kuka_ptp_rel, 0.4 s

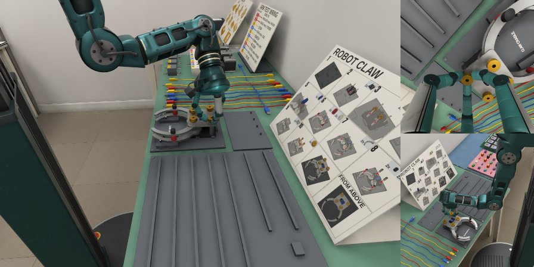R joints 3 1 97 -40 -101 -87, 371 -85 69, 2 0 -100, 22 98 1, 19, tips 0 -18 152, 16 9 152, -15 9 152. Torso joints 811. Base. Camera 18 -581 446, 43 69 -58, 84 -54 -2

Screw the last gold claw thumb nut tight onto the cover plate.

PTP_REL {A1 0.01, A2 -0.25, A3 0.51, A4 -0.29, A5 0.77, A6 -1.35}
GRIP(21.9)
SET_thumb({thumb_x 0.0, thumb_y -9.1, thumb_z 3.4})
SET_index({index_x 10.2, index_y 6.4, index_z 4.3})
SET_middle({middle_x -11.1, middle_y 6.3, middle_z 5.1})
